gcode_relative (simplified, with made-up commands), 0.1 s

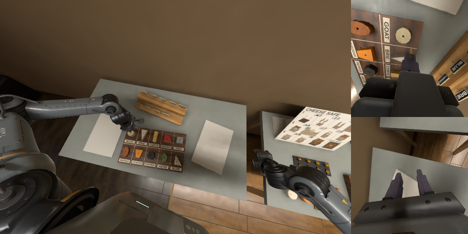R 408 -374 215, 49 -17 -86, -77 -54 -34, 36. L 310 357 118, 0 0 -100, 98 21 0, 3. Base. Head 22 69. Camera 212 21 865, 34 13 -93, 37 -93 0

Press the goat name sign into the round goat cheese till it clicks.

T2 G91 G1 X-9.9 Y9.3 Z-2.5 A0.0 B0.0 C0.2 S0.0
